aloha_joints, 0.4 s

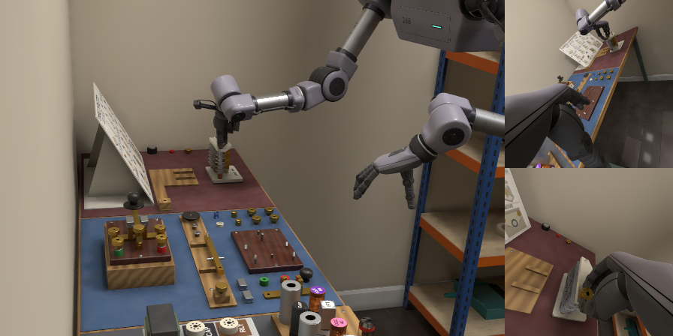R joints 28 -3 58 -39 -105 115, 501 -355 133, -2 -5 -100, -45 -89 5, 18, tips 16 31 124, 22 64 125, 5 64 125, -12 42 56, -28 40 51. L joints -17 37 127 55 -68 -30, 369 288 189, 3 -4 -100, -64 77 -5, 96, tips 15 12 123, 26 -105 124, 5 -106 125, -16 -106 122, -40 -102 103. Torso joints 564. Base. Camera 1228 1324 721, -42 -84 -34, -90 43 5
[-0.294, 0.642, 2.211, 0.968, -1.184, -0.529, 1.00, 0.015, 0.012, 0.123, 0.026, -0.105, 0.124, 0.005, -0.106, 0.125, -0.016, -0.106, 0.122, -0.040, -0.102, 0.103, 0.488, -0.053, 1.017, -0.674, -1.827, 2.005, 0.19, 0.016, 0.031, 0.124, 0.022, 0.064, 0.125, 0.005, 0.064, 0.125, -0.012, 0.042, 0.056, -0.028, 0.040, 0.051, 0.564, 0.000, 0.000, 0.000]

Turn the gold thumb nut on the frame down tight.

[-0.298, 0.647, 2.212, 0.970, -1.180, -0.527, 1.00, 0.015, 0.012, 0.123, 0.026, -0.105, 0.124, 0.005, -0.106, 0.125, -0.016, -0.106, 0.122, -0.040, -0.102, 0.103, 0.621, -0.021, 0.821, -0.498, -1.960, 2.347, 0.03, 0.016, 0.041, 0.120, 0.022, 0.058, 0.124, 0.005, 0.058, 0.122, -0.012, 0.042, 0.056, -0.027, 0.039, 0.052, 0.564, 0.000, 0.000, 0.000]
